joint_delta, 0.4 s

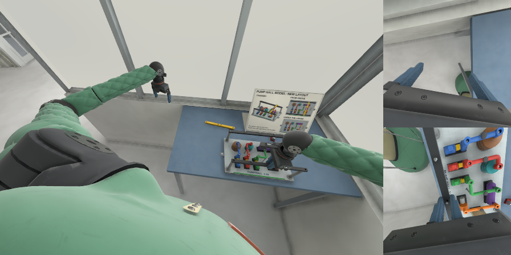R joints 79 52 -103 131 70 -78 -30, 535 -164 147, 0 0 -100, 92 38 0, 15. L joints 19 68 -22 105 70 -94 22, 658 589 169, 0 0 -100, 0 -100 0, 110. Torso joints 801. Base. Camera 127 41 754, 54 31 -78, 50 -87 0

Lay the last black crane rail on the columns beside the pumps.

R500495498498496497499492 B500500500
